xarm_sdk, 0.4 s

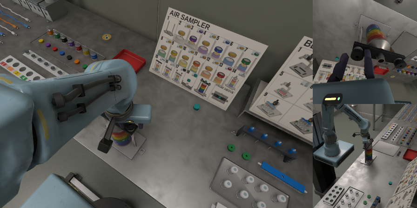R 412 50 213, 1 0 -100, -53 85 -1, 41. Base. Camera 285 -125 664, 45 26 -86, 55 -83 4
arm.set_servo_cartesian([411.9, 50.0, 212.8, -179.6, 0.1, -148.2])
arm.set_gripper_position(486)
base.move(0.0, 0.0, 0.0)

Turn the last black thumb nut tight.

arm.set_servo_cartesian([404.5, 39.3, 212.7, -179.8, -0.1, -101.0])
base.move(0.0, -0.1, 0.0)
